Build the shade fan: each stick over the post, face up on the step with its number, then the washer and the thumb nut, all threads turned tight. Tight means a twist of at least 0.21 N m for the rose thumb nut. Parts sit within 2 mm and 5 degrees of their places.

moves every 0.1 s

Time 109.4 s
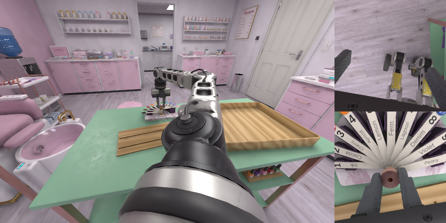C531 R492590409500600500599500516025e535533352 L388522189500600500525500597110e439487142 E424531

R500500500500556500500
R500500500500556500500
R500500500500556500500
R500500500500556500500
R500500500500556500500
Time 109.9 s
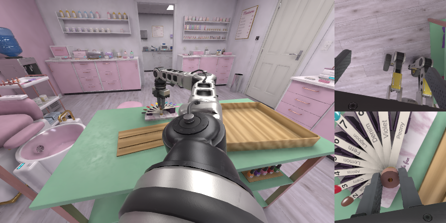C531 R492590409500600500562500422025e535534352 L388522189500600500525500597110e439487142 E424531

R500500500500556500500
R500500500500556500500
R500500500500556500500
R500500500500556500500
R500500500500544500500
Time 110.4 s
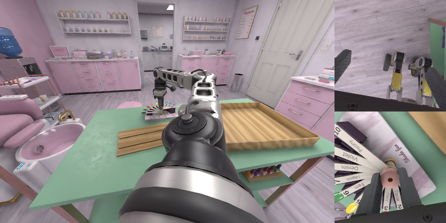C531 R492590409500600500462500407025e535533352 L388522189500600500525500597110e439487142 E424531

R500500500500521500500
hold
hold
R500500500500500500510
hold
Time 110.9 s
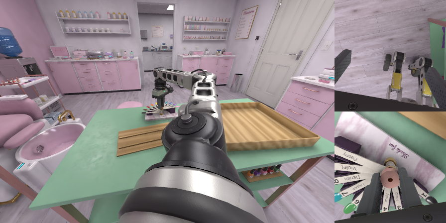C531 R492590409500600500446500416027e535533352 L388522189500600500525500597110e439487142 E424531

hold
hold
R500500500500496500500
R499500500500477500500
R500500500500456500500
